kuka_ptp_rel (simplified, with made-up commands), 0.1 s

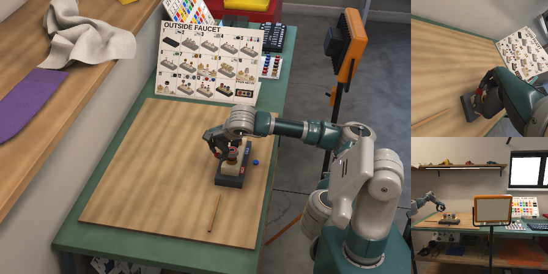R joints 99 126 -88 116 -122 80 -123, 236 -621 133, -2 0 -100, 39 -92 0, 7, tips 18 30 107, 18 61 109, 6 44 65, -10 42 58, -22 42 53. Torso joints 681. Base. Camera 440 607 1152, -11 -79 -60, -99 13 0

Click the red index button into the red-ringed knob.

PTP_REL {A1 -0.48, A2 0.81, A3 1.12, A4 -0.86, A5 0.08, A6 0.85, A7 0.72}
GRIP(0.0)
SET_torso({t1 -1.1})
